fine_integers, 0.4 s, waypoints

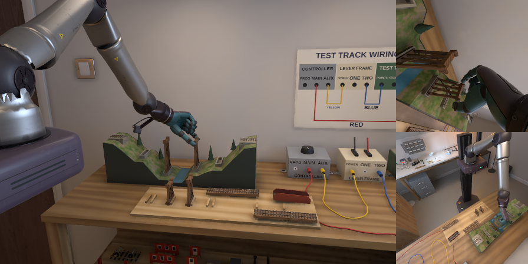R 709 -68 150, 15 -69 -71, 97 22 0, 38, tips 14 10 125, 15 81 126, 6 44 64, -10 42 57, -22 41 51. Base. Camera -330 -554 506, 88 40 -27, 40 -91 -3
70918,-6835,15036,15331,19251,-6324,3777,1375,986,12467,1462,8082,12569,620,4445,6429,-1021,4237,5669,-2177,4142,5143,0,0,0

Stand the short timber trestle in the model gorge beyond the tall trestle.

70890,-6782,15894,15331,19244,-6318,4177,1462,764,12461,1480,8541,12558,620,4350,7353,-1013,3961,6426,-2193,4007,5704,-19,-18,0
